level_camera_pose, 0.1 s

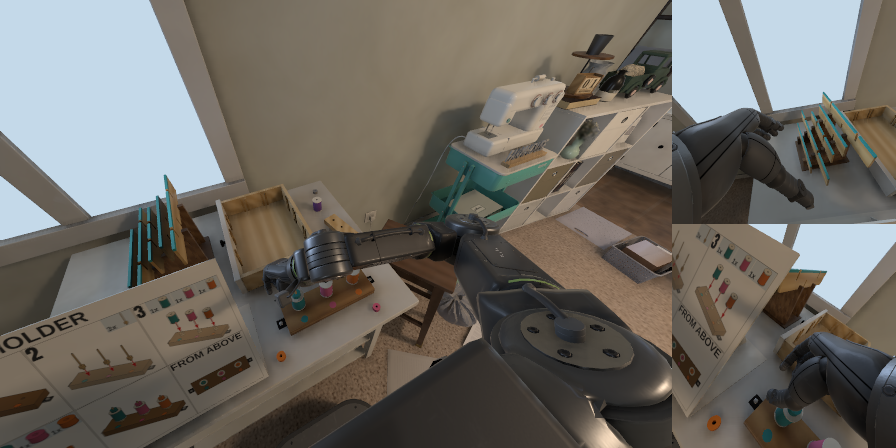R -127 456 227, -20 95 -23, -74 1 68, 18, tips 13 18 104, 13 60 105, 6 37 62, -8 33 55, -18 33 50. L -499 233 163, 37 87 34, 68 0 -73, 81, tips 13 10 103, 18 -89 104, 3 -90 105, -11 -90 102, -24 -88 86. Base. Head -26 46. Camera 603, 0 72 70, 100 0 0
R468614307480595477426501568018t500500500i500500500m500500500r500500500l500500500 L375558291537587534568500427081t500500500i500500500m500500500r500500500l500500500 B500500500 E500500

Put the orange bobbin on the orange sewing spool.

R469624296479595477427500569017r500500499 E499500
